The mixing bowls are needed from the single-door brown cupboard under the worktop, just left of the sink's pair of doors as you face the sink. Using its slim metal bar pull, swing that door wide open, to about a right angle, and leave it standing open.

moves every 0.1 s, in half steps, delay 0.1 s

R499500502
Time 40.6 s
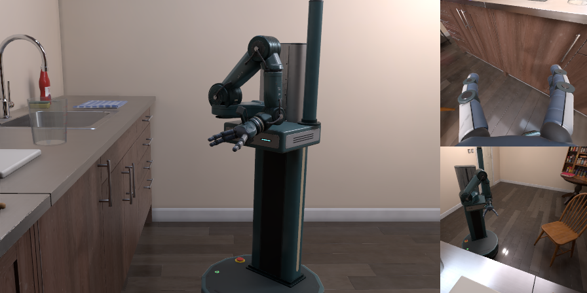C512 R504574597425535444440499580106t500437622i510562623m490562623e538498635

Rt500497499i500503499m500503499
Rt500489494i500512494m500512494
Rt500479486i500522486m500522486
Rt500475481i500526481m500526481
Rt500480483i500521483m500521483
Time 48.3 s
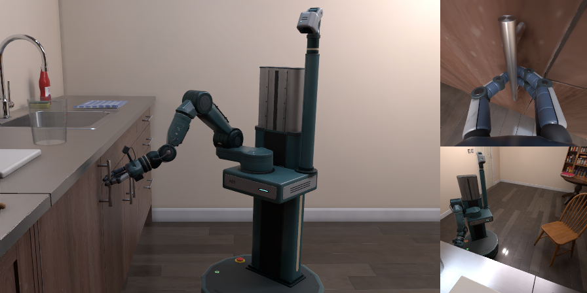C512 R405613616415537464461500592004t500489622i510507624m490508624e480547663

Rt500504500m500500499
Rt500510495i500492496m500488495
Rt500518489i500486492m500481491
R499500502t500523484i500482488m500476487
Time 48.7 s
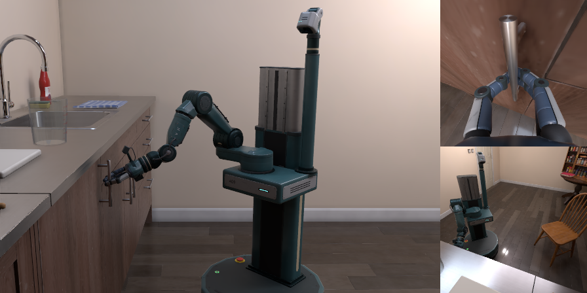C512 R405613615415537464461500592000t500493622i510501622m490507623e480548662

Rt500523483i500483489m500478487
Rt500524482i500483488m500480487
R504498505t500524482i500484489m500480487
Rm500479487
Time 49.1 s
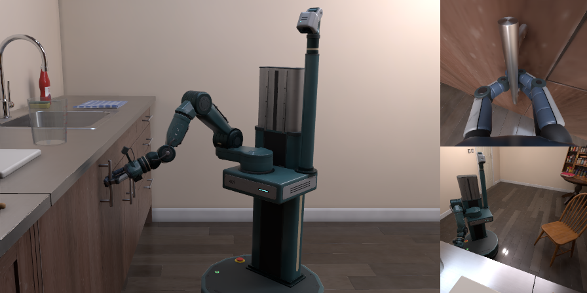C512 R405613614415537464461500592000t500497619i510494618m490500621e480548662

hold
hold
R514498508i500486490
R526498508
R543498506t500523484
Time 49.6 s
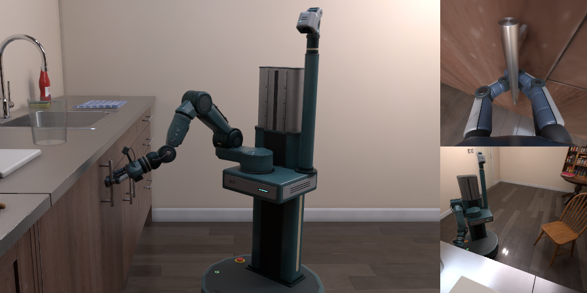C512 R406613614415537464461500592000t500498619i510493618m490499621e480548662

R561500502m500480486
R583500499501500498500t500524482
R598500493m500479486
R605500488
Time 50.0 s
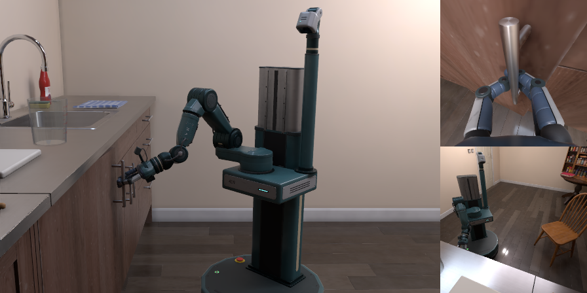C512 R418613613415537464461500592000t500499619i510493618m490500621e485545661

R607500485
R607500482i500488492e555490483
R603500480
R603500476
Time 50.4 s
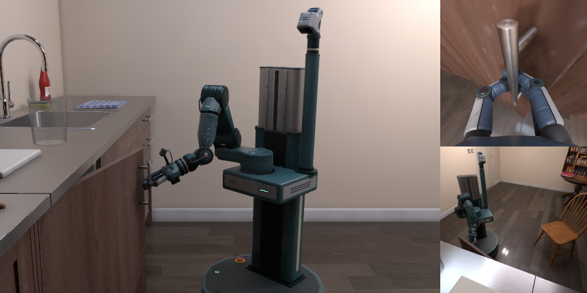C512 R441613608415537464461500592000t500500618i510490616m490496620e497542657

R601500472
R601500468
R600500465t500522483
R599500459
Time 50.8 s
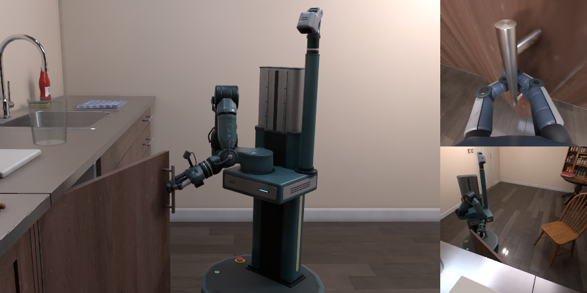C512 R462613599415538464461500592000t500500618i510490616m490496619e507541650

R596500456i500489492m500483488
R596500453t500522483i500488492m500482488
R594500447t500522484i500487491m500481488
R592500444i500487492
